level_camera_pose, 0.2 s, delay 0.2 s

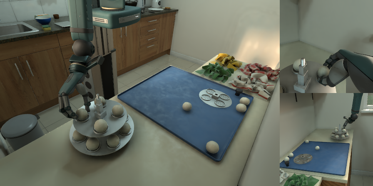R -193 378 401, 34 86 -37, -62 -9 -78, 33, tips 15 22 124, 21 70 125, 4 70 125. Base. Camera 494, 2 59 81, 100 -3 0
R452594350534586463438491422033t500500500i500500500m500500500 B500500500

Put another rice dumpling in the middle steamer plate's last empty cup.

R452595351534586463438491422042t500494500i500506500m500507500
